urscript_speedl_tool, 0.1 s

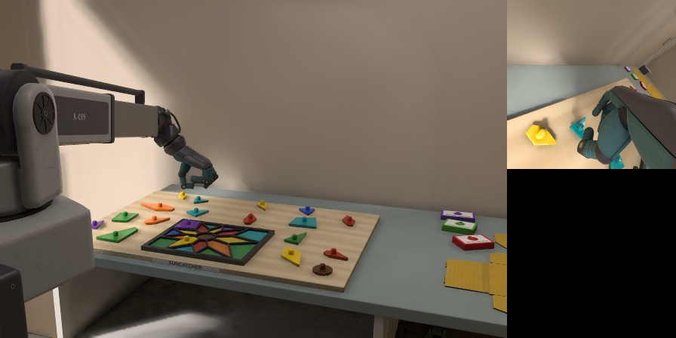R -157 440 1518, 0 100 -1, 99 0 11, 9, tips 18 28 104, 18 68 105, 7 36 87, -8 31 78, -18 32 70. Base. Camera 489, 0 24 97, 100 0 0

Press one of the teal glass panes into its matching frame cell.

speedl(in_tool([0.005, -0.004, 0.035, 0.00, 0.00, 0.00]), a=5)
rq_move(231)
set_thumb([0.000, 0.000, 0.000])
set_index([0.000, 0.000, 0.000])
set_middle([0.000, 0.000, 0.000])
set_ring([0.000, 0.000, 0.000])
set_little([0.000, 0.000, 0.000])
set_base([0.000, 0.000, 0.00])
